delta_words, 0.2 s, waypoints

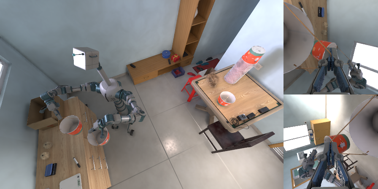R -771 924 346, 47 51 -73, -27 86 43, 0. L -479 939 230, -82 49 -28, -47 -87 -16, 0. Base. Camera 2314, -6 86 51, 100 6 0

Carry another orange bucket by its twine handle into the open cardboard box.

R right 2 near 1 tipaway 0 close 1 L right 2 tipaway 0 B468469435
